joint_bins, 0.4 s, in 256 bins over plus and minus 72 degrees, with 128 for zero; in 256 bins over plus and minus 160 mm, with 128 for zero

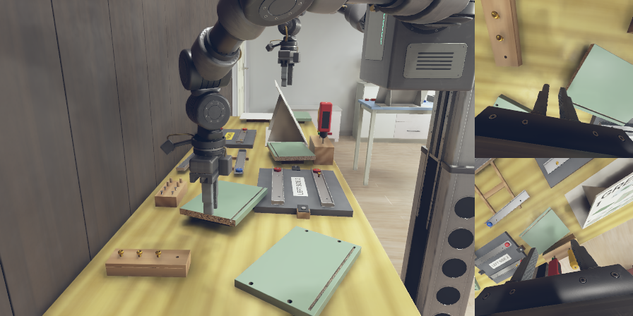R joints 130 59 -126 138 -75 12 -1, 366 -373 290, 0 0 -100, -25 -97 0, 64. L joints 92 41 -124 98 -57 -2 -38, 501 339 85, 0 -1 -100, -7 -100 1, 20. Torso joints 797. Base. Camera 335 979 396, 16 -94 -30, -99 -17 0

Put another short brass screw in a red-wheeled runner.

128 128 128 128 128 128 128 149 124 130 129 90 128 146 95 45 128 128 128 128
